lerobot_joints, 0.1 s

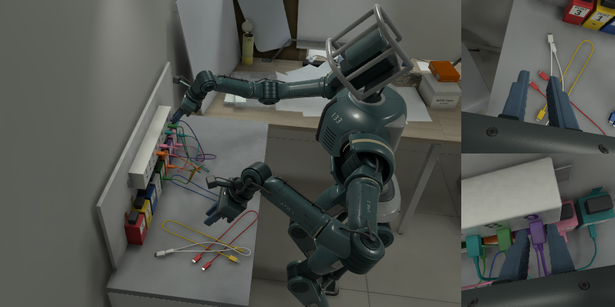R joints 70 11 -44 68 30 -89 35, 682 -110 201, 58 0 -82, 0 -100 0, 22. L joints 115 87 -98 116 81 -75 31, 462 408 259, 57 1 -82, 1 -100 0, 22. Torso joints 382. Base. Camera 318 1189 1175, 9 -75 -65, -99 -13 2
{"right_j1.pos": 69.6, "right_j2.pos": 10.5, "right_j3.pos": -43.8, "right_j4.pos": 68.4, "right_j5.pos": 30.0, "right_j6.pos": -89.1, "right_j7.pos": 34.6, "right_grip.pos": 20, "left_j1.pos": 114.9, "left_j2.pos": 86.7, "left_j3.pos": -97.7, "left_j4.pos": 116.3, "left_j5.pos": 81.2, "left_j6.pos": -74.9, "left_j7.pos": 30.9, "left_grip.pos": 20, "t1.pos": 382.5, "forward.pos": 0.0, "left.pos": 0.0, "turn_left.pos": 0.0}

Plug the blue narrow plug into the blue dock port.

{"right_j1.pos": 69.8, "right_j2.pos": 10.9, "right_j3.pos": -44.2, "right_j4.pos": 69.3, "right_j5.pos": 30.5, "right_j6.pos": -89.6, "right_j7.pos": 35.1, "right_grip.pos": 20, "left_j1.pos": 114.6, "left_j2.pos": 86.7, "left_j3.pos": -97.9, "left_j4.pos": 116.7, "left_j5.pos": 81.3, "left_j6.pos": -74.3, "left_j7.pos": 31.1, "left_grip.pos": 20, "t1.pos": 383.3, "forward.pos": 0.0, "left.pos": 0.0, "turn_left.pos": 0.0}
